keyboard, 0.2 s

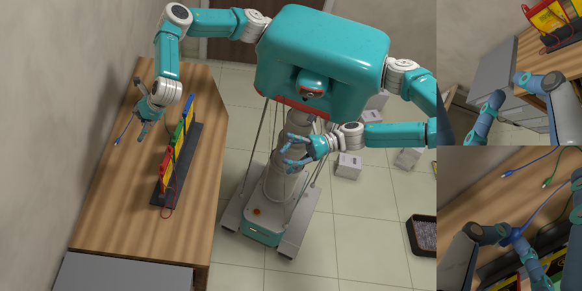R -183 953 871, -42 86 30, 91 41 9, 6, tips 0 -6 122, 78 0 121, 0 13 122, -75 0 122. L 255 931 719, -95 21 -23, -24 0 97, 16, tips 0 15 123, 96 0 108, 0 -15 123, -96 0 108. Base. Camera 1196, 5 78 63, 100 -6 0

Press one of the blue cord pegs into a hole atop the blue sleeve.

R> d22 r28 s10 i4 q7 j3 x6
